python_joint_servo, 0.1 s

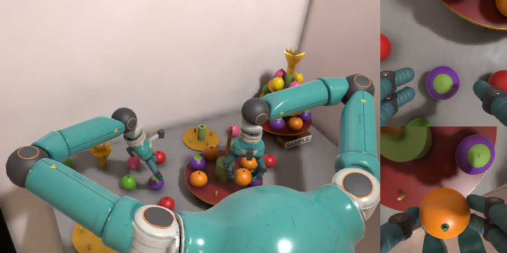R joints 126 63 -79 131 -73 83 22, 353 -92 149, 0 0 -100, -29 -96 0, 46, tips 0 -32 145, 12 32 147, -12 31 146. L joints 105 77 -78 111 -75 61 -117, 498 142 90, 6 -39 -92, -99 -14 0, 62, tips 0 41 145, 12 -39 147, -12 -39 146. Torso joints 386. Base. Camera -392 331 967, 75 -25 -61, -27 -96 6
right.servo_j([2.202, 1.098, -1.386, 2.294, -1.279, 1.449, 0.390])
right.gripper.move(0.046)
right.move_thumb(0.000, -0.032, 0.145)
right.move_index(0.012, 0.032, 0.147)
right.move_middle(-0.012, 0.031, 0.146)
left.servo_j([1.838, 1.336, -1.355, 1.943, -1.310, 1.067, -2.039])
left.gripper.move(0.062)
left.move_thumb(0.000, 0.041, 0.145)
left.move_index(0.012, -0.039, 0.147)
left.move_middle(-0.012, -0.039, 0.146)
torso.move(0.386)
base.move(0.000, 0.000, 0.000)

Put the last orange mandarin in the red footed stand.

right.servo_j([2.180, 1.088, -1.400, 2.296, -1.311, 1.436, 0.396])
right.gripper.move(0.031)
right.move_thumb(0.000, -0.020, 0.142)
right.move_index(0.012, 0.022, 0.145)
right.move_middle(-0.012, 0.021, 0.144)
left.servo_j([1.816, 1.327, -1.363, 1.939, -1.330, 1.047, -2.041])
left.gripper.move(0.063)
